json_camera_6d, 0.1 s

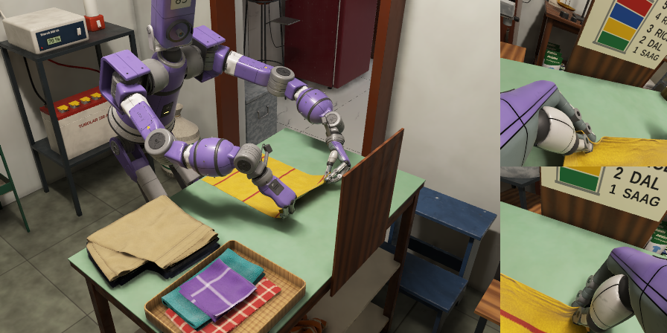R 114 131 1492, 17 61 77, 75 43 -50, 0, tips 14 38 125, 22 49 125, 5 47 125, -12 47 122. L 261 40 1630, -58 80 -17, -75 -43 50, 0, tips 14 -45 125, 22 -51 126, 5 -50 127, -13 -47 121. Base. Camera 1766, -2 -84 -54
{"right": {"position": [0.114, 0.131, 1.492], "rotation": [0.640, -0.665, 0.386, 0.750, 0.430, -0.503], "gripper": 0.000, "thumb": [0.014, 0.038, 0.125], "index": [0.022, 0.049, 0.125], "middle": [0.005, 0.047, 0.125], "ring": [-0.012, 0.047, 0.122]}, "left": {"position": [0.261, 0.040, 1.630], "rotation": [-0.331, -0.416, -0.847, -0.748, -0.432, 0.504], "gripper": 0.000, "thumb": [0.014, -0.045, 0.125], "index": [0.022, -0.051, 0.126], "middle": [0.005, -0.050, 0.127], "ring": [-0.013, -0.047, 0.121]}, "base": [0.000, 0.000, 0.000]}

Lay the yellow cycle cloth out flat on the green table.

{"right": {"position": [0.115, 0.134, 1.493], "rotation": [0.639, -0.665, 0.386, 0.750, 0.430, -0.503], "gripper": 0.000, "thumb": [0.015, 0.035, 0.123], "index": [0.021, 0.061, 0.126], "middle": [0.004, 0.061, 0.126], "ring": [-0.013, 0.062, 0.122]}, "left": {"position": [0.262, 0.043, 1.631], "rotation": [-0.329, -0.416, -0.848, -0.748, -0.434, 0.503], "gripper": 0.000, "thumb": [0.015, -0.037, 0.123], "index": [0.022, -0.061, 0.126], "middle": [0.004, -0.063, 0.126], "ring": [-0.013, -0.066, 0.123]}, "base": [0.000, 0.000, 0.000]}
